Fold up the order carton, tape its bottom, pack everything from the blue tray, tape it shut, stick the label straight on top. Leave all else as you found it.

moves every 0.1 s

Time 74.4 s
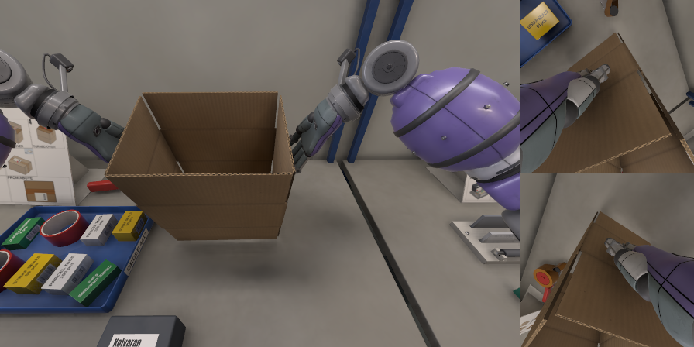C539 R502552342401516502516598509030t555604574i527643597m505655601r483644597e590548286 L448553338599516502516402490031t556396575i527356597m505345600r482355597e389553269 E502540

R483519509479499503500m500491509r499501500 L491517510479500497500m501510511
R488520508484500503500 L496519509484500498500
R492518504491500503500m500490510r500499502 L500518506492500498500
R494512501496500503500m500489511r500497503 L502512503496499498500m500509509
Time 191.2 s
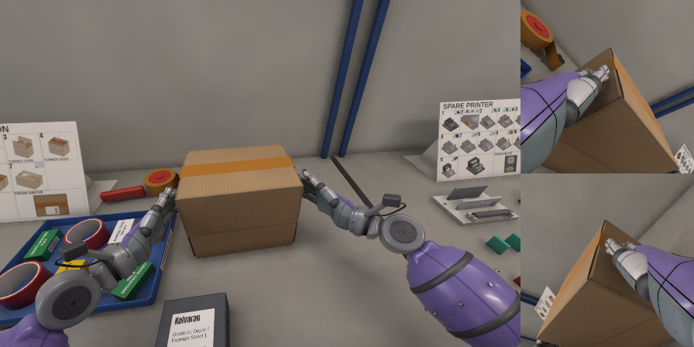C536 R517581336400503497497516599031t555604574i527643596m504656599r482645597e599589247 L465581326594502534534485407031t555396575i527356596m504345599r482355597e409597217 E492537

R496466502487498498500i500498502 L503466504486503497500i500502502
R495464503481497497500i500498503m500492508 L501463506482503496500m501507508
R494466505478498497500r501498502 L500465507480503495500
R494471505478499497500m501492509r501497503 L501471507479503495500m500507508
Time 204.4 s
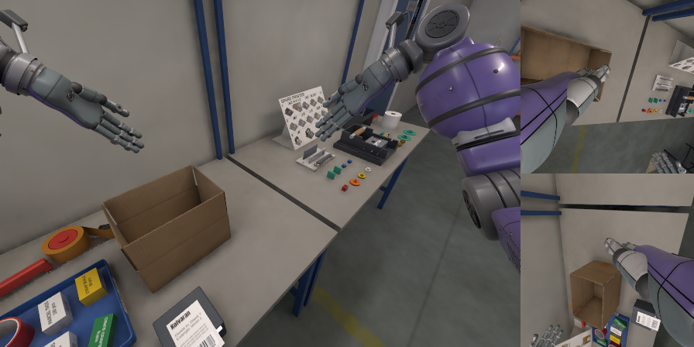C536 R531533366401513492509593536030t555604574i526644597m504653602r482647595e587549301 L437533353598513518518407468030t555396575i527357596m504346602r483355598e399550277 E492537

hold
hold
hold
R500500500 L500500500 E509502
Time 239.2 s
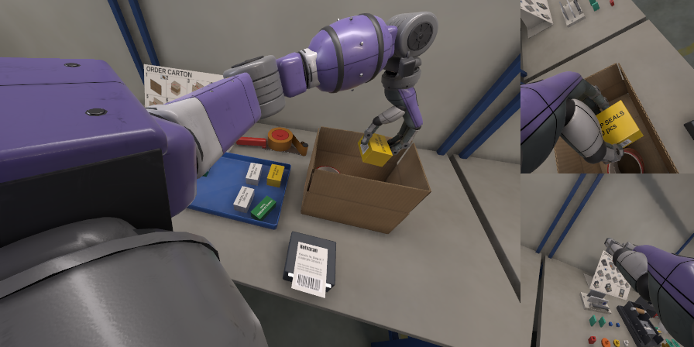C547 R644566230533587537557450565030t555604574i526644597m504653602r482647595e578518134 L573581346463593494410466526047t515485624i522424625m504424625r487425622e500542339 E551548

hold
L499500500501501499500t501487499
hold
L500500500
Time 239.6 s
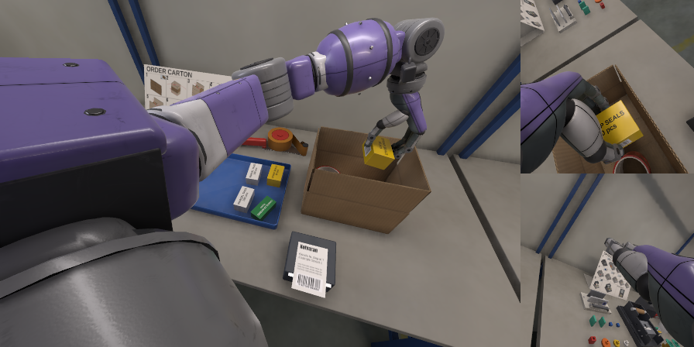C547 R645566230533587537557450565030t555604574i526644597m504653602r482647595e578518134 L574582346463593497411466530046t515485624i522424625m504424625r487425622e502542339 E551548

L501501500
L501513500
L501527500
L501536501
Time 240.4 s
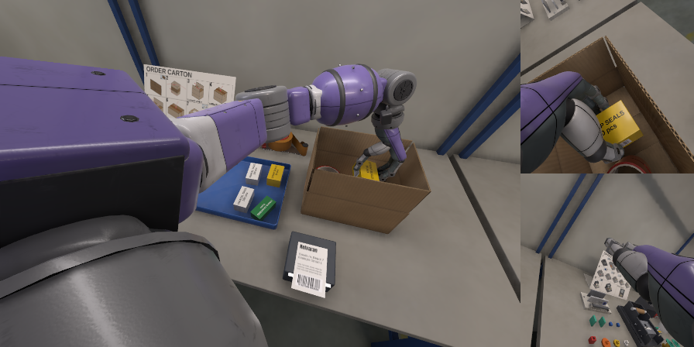C547 R644566230533587537557450565030t555604574i526644597m504653602r482647595e578518134 L575606346463593497411466530046t515485624i522424625m504424625r487425622e502552335 E551548

L500547500e505518491
L500547500e507518489
L500546500
L500540500
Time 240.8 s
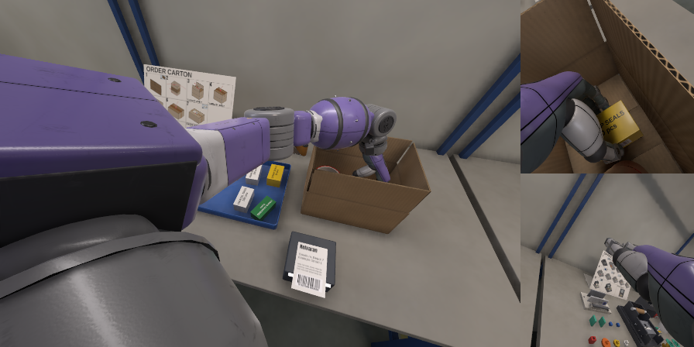C547 R644566230533587537557450565030t555604574i526644597m504653602r482647595e578518134 L575627346463593497411466530046t515485624i522424625m504424625r487425622e505560331 E551548

L500533500500500500500
L500526500
L500520500
L500511500
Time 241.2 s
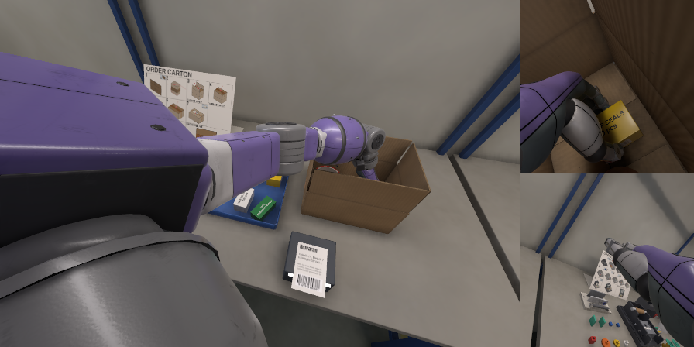C547 R644566230533587537557450565030t555604574i526644597m504653602r482647595e578518134 L575639346463593496411466530046t515485624i522424625m504424625r487425622e510564325 E551548

hold
hold
hold
L500501500t500493500i500503500m500502500r500501500
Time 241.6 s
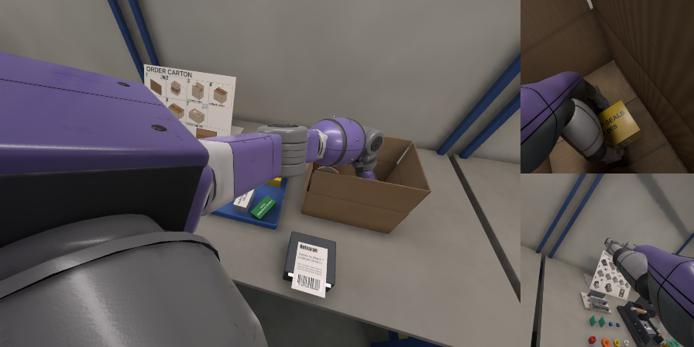C547 R644566230533587537557450565030t555604574i526644597m504653602r482647595e578518134 L575639346463593496411466530047t516486624i522424625m504425625r487426621e510564325 E551548

Lt499500500i500500501m500501500r500499500
Lt500501500i500499500m500499500
Lt500501500i500498500m500498500r500498500
Lt500501500i500497500m500497500r500497500
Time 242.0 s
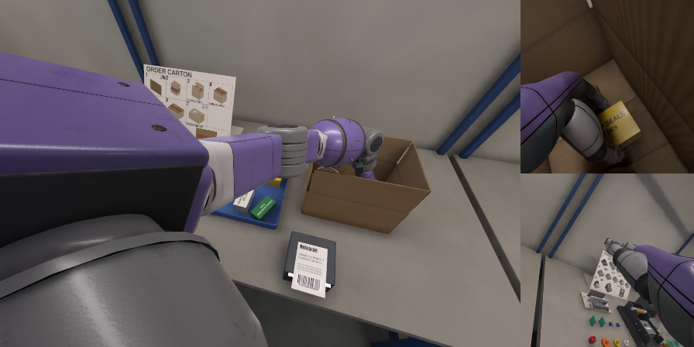C547 R644566230533587537557450565030t555604574i526644597m504653602r482647595e578518134 L575640346463593496411466530051t515489625i522422625m504423625r487424621e510564325 E551548

Lt500502500i500497500m500497500r500497500
Lt500505500i500494500m500493500r500491500
hold
Lt500501500
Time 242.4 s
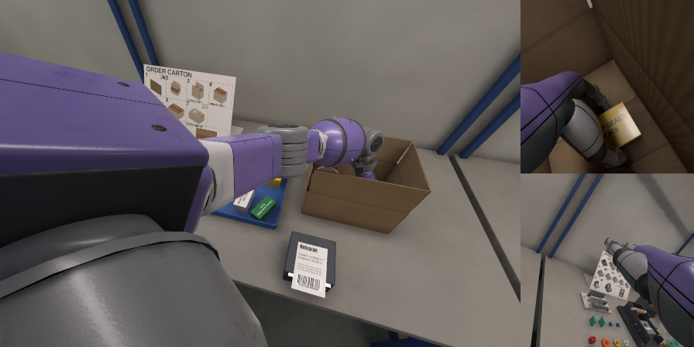C547 R644566230533587537557450565030t555604574i526644597m504653602r482647595e578518134 L575640346463593497411466530062t515493625i522416626m504416625r487416621e510564325 E551548

hold
L500493500t500498500i499499500
L500481500
L500467501
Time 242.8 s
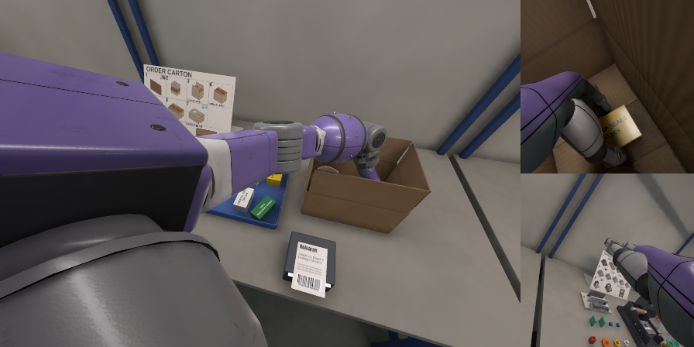C547 R644566230533587537557450565030t555604574i526644597m504653602r482647595e578518134 L575634346463593497411466530061t515491625i521415626m504416625r487415621e508563327 E551548

L500457501
L500450500
L500447500e489478516
L500447500e493476514
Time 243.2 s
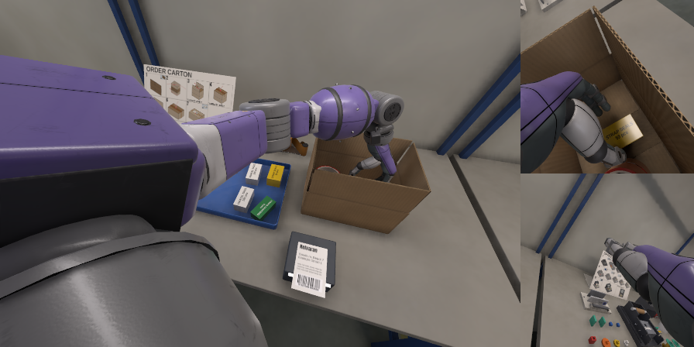C547 R644566230533587537557450565030t555604574i526644597m504653602r482647595e578518134 L575613346464593497411466530061t515491625i521415626m504416625r487415621e503556334 E551548

L500446500e496477510
L498447502e496478508
L494452505500500500500e495479508
L486458512500500499500
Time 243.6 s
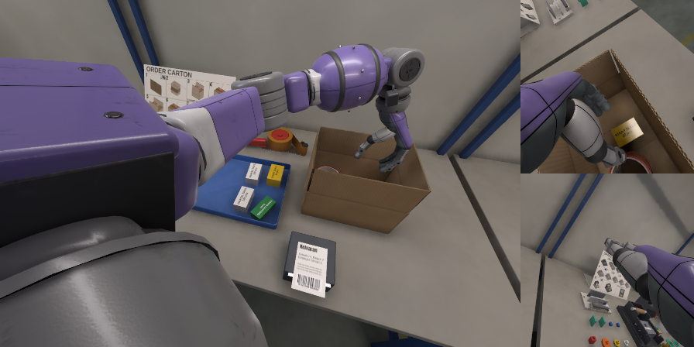C547 R644566230533587537557450565030t555604574i526644597m504653602r482647595e578518134 L573591348464593497411466530061t515491625i521415626m504416625r487415621e500547338 E551548

L475469521501500498500
L464480530501500498500
L458486535502500497500
L454494535502500496500
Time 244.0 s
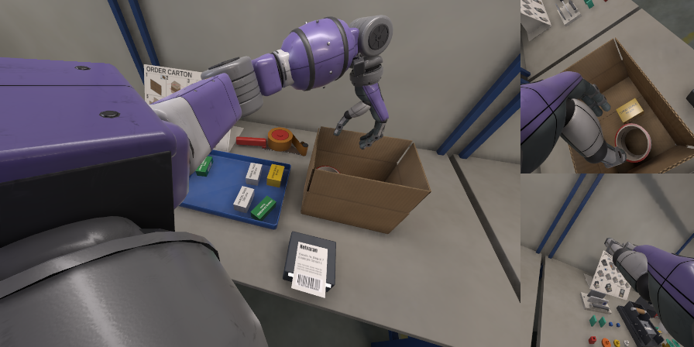C547 R644566230533587537557450565030t555604574i526644597m504653602r482647595e578518134 L558583360468595500409470529061t515491625i521415626m504416625r487415621e488543343 E551548

L451499535503500495500
L451505533503500494500e452499505
L450510531503500494500
L451516528503500494500
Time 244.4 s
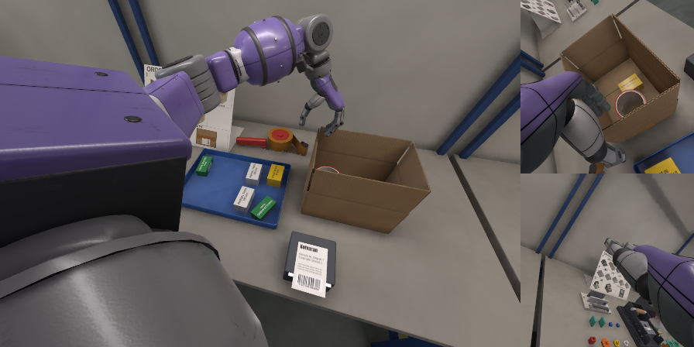C547 R645566230533587538557450565030t555604574i526644597m504653602r482647595e578518134 L537586375477597504407477528061t515491625i521415626m504416625r487415621e467543346 E551548

L452522525504500494500
L456529520504500493500
L459537514504500493500
L467543506504500493500
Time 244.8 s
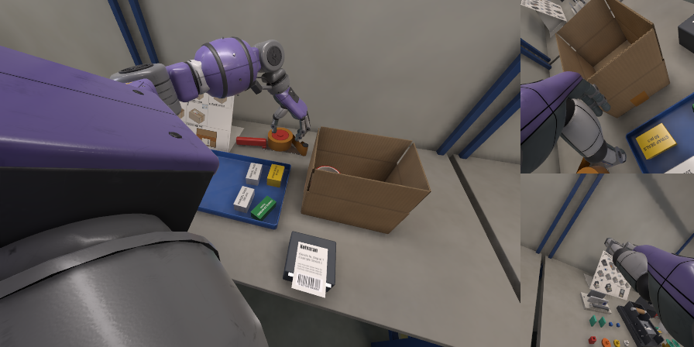C547 R645566230533587538557450565030t555604574i526644597m504653602r482647595e578518134 L519600383487599510405485527061t515491625i521415626m504416625r487415621e448545343 E551548

L475549497504500493500
L485552489504499494500
L493553483503500495500e486506493
L497542484502500496500
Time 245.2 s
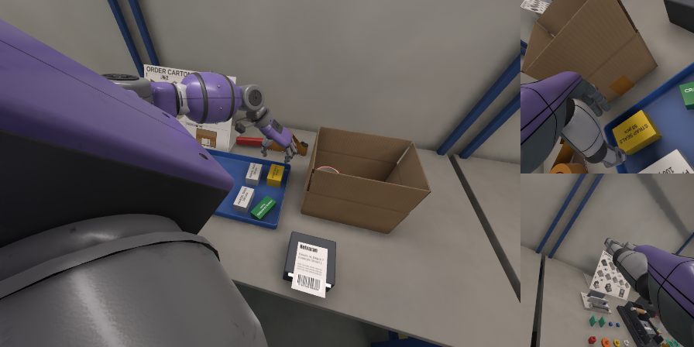C547 R644566230533587537557450565030t555604574i526644597m504653602r482647595e578518134 L513622377495599514404492526061t515491625i521415626m504416625r487415621e438547338 E551548

L499521492
hold
L501500500
hold
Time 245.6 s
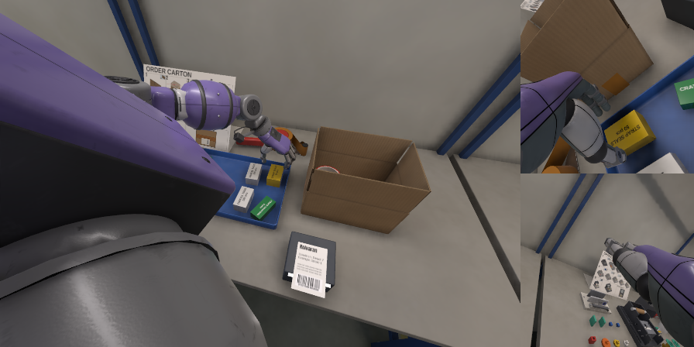C547 R644566230533587537557450565030t555604574i526644597m504653602r482647595e578518134 L513624376496599515404493525061t515491625i521415626m504416625r487415621e437548338 E551548

L501507500t500501500m500499500r500499500
L501518500500501500500
L502526500
L501526500
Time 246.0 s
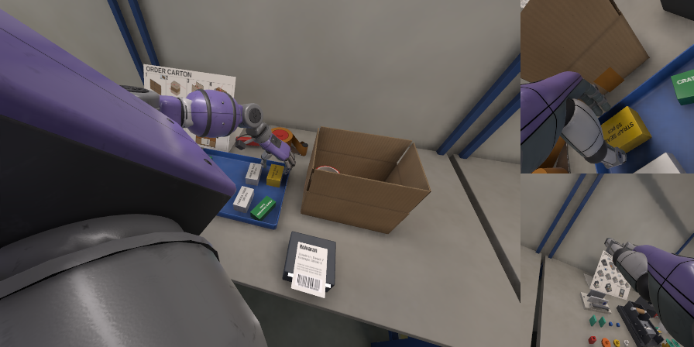C547 R644566230533587537557450565030t555604574i526644597m504653602r482647595e578518134 L514632376497599515404493526062t515492625i521415626m504415625r487414621e440552338 E551548

L501522500
L500520500
L500515500
L500507500
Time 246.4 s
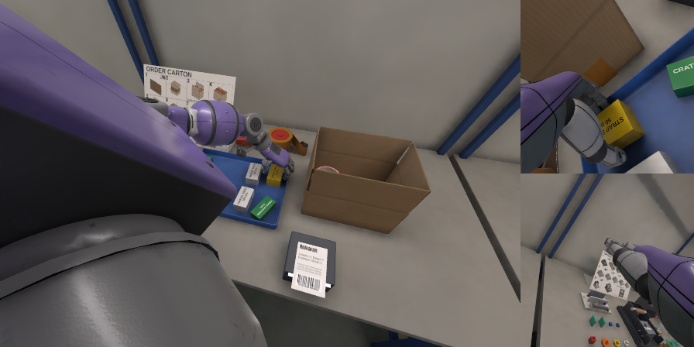C547 R644566230533587537557450565030t555604574i526644597m504653602r482647595e578518134 L514639377497599515404493526061t515492625i521415626m504418624r487414621e442557337 E551548

Lm500497501
Lm500496501
hold
Lt500496500i500505500m500504501r500505500
hold
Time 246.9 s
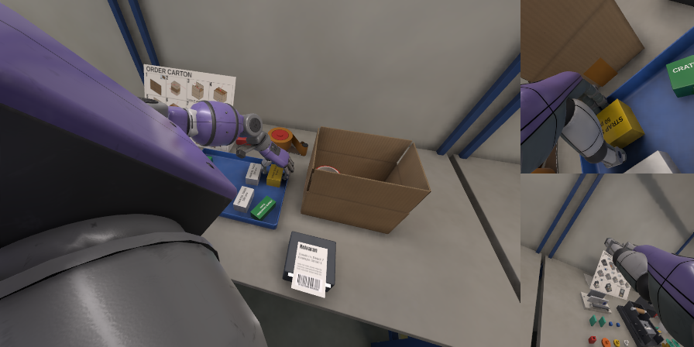C547 R644566230533587537557450565030t555604574i526644597m504653602r482647595e578518134 L514639377498599515404494526056t515490625i521418626m504420625r487417621e442557337 E551548

Lt500496500i500505500m500504501r500505500
Lt500496500i500505500m500498501r500505500
Lt499496500i500505500m500497500r500505500
Lt499496500i500505500r500505500
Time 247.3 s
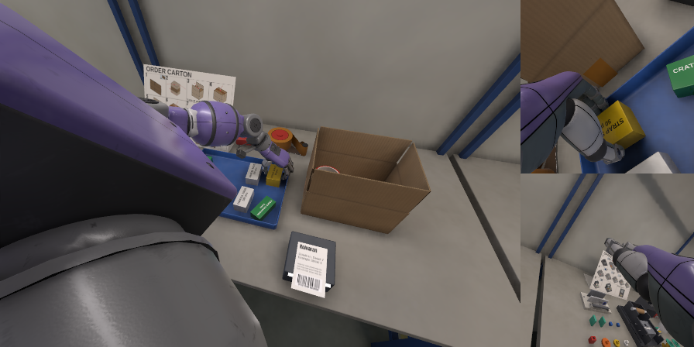C547 R644566230533587537557450565030t555604574i526644597m504653602r482647595e578518134 L514639377498599515404494526049t515486625i521423626m504421625r487423621e442557337 E551548

Lt500501500i500501500m501500500r500505500
Lt501495499i500502499m500502500r500501500
Lt501489499i500505499m500504500
Lt501485498i500506499r500501500
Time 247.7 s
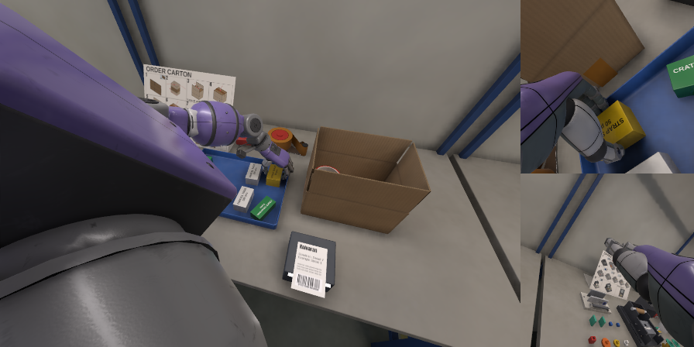C547 R644566230533587537557450565030t555604574i526644597m504653602r482647595e578518134 L514639377498599515404494526047t516485625i521424625m504422625r487424622e442557337 E551548

L499495500t500488498i500507499
L499481500t500487498i500509499m500504500
L501468500500501500500i500510499
L504462499499501499500r501503499
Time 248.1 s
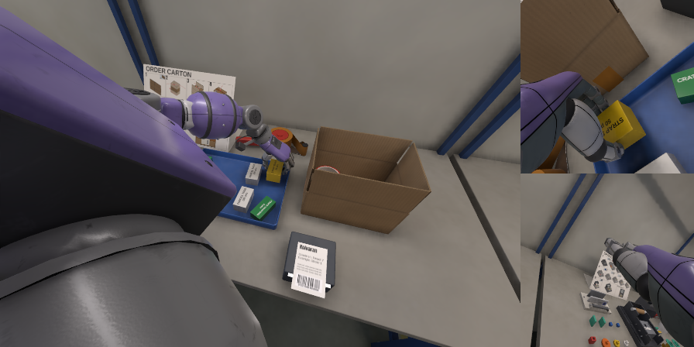C547 R644566230533587537557450565030t555604574i526644597m504653602r482647595e578517134 L514630376498599515404493527045t516484624i521424626m504423625r487424622e440553337 E551548

L511462496496503497500
L519460494493505495500
L522458497491505494500e512495506
L521456505491504495500e517495507
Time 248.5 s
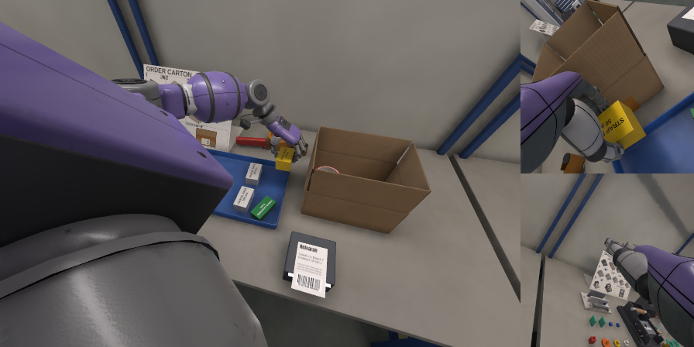C547 R645566230533586538557450565030t555604574i526644597m504653602r482647595e578518134 L523613375505600505406503533045t516484624i521424626m504424625r488424621e441550339 E551548

L513457516494500498500
L505458527496496501500
L503458531498493502500
L509461526499493503500
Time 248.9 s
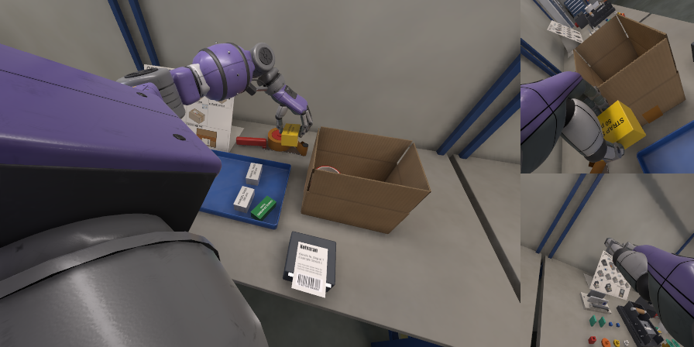C547 R645566230533587537557450565030t555604574i526644597m504653602r482647595e578518134 L526595386504600499404504527045t516484624i521424626m504424625r488424621e450547342 E551548

L521464516499494503500
L534468504499497503500
L544472495500498502500
L550475488500498502500
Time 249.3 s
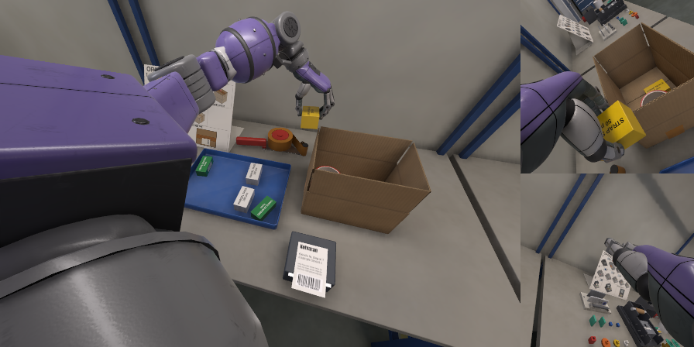C547 R645566230533587537557450565030t555604574i526644597m504653602r482647595e578518134 L541582386500600498403501522045t516484624i521424626m504424625r488424621e464544345 E551548

L550480484501498502500
L551484480503498501500e532492501
L552489476505498501500e530493499
L551494474505498502500e531496497
